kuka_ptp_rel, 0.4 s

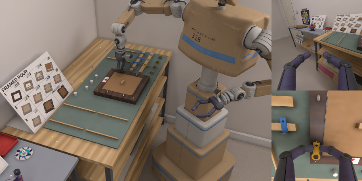R joints 66 74 -94 91 -63 -7 76, 289 -513 855, -1 0 -100, 87 50 -1, 12, tips 0 -15 130, 0 13 130. L joints -34 27 -27 130 16 -15 95, 331 179 969, 91 -33 -27, -34 -94 0, 34, tips 0 25 146, 0 -25 146. Torso joints 590. Base. Camera 1266 808 1937, -51 -61 -61, -77 64 1

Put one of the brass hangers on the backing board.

R: PTP_REL {A1 -0.54, A2 -0.43, A3 -0.18, A4 -0.65, A5 0.72, A6 -0.02, A7 -0.25}
R: GRIP(0.0)
L: GRIP(34.3)
